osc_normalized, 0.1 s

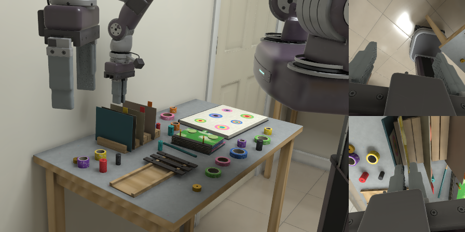R 536 -287 163, 1 3 -100, -46 -89 -3, 11. L 466 339 361, 0 0 -100, 0 -100 0, 94. Base. Camera 284 873 515, 6 -95 -32, -99 -8 6

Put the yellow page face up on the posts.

[0.000, 0.001, -0.032, 0.000, 0.000, 0.000, 0.77, 0.000, 0.000, 0.000, 0.000, 0.000, 0.000, -1.00, 0.000, 0.000, 0.000]
